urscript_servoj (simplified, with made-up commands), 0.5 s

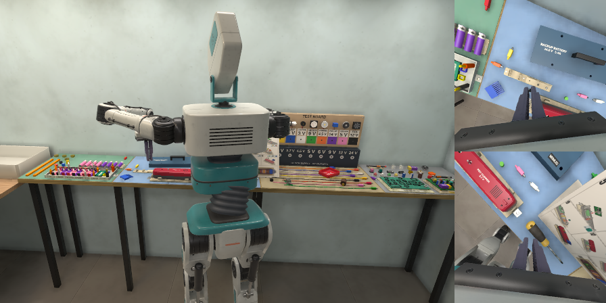R joints 81 18 -87 117 -98 94 -107, 325 -22 99, 0 0 -100, 43 -90 0, 12. L joints 99 52 -110 88 96 -77 49, 510 322 91, 1 0 -100, 25 -97 0, 7. Torso joints 382. Base. Camera -1049 264 712, 91 -23 -35, -24 -97 2
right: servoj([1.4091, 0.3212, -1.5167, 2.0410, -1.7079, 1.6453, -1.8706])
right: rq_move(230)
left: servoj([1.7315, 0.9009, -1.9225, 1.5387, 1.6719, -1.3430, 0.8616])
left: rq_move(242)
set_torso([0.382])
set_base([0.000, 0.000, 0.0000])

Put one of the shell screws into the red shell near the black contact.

right: servoj([1.4089, 0.3210, -1.5170, 2.0401, -1.7082, 1.6452, -1.8712])
left: servoj([1.7581, 1.0435, -1.9173, 1.9067, 1.5938, -1.3646, 1.0969])
left: rq_move(247)
